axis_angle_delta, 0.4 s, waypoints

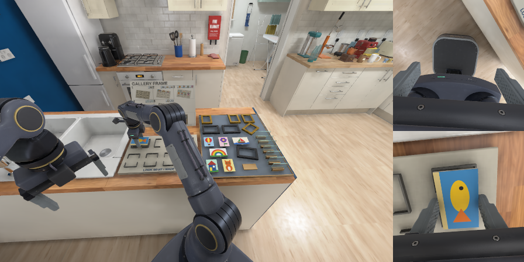R 645 -294 53, 10 -3 -99, 67 -74 9, 57. L 378 -6 281, 0 0 -100, 0 -100 0, 110. Base. Head -50 42. Camera 27 -65 645, 47 -57 -67, -77 -64 0

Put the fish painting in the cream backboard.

right position: -0.1 0.0 -0.9; rotation: -0.07 0.99 0.09 0.5; gripper: 4.8
left position: 0.0 0.0 0.0
base: 0.0 0.0 0.0
head: 1.0 0.0
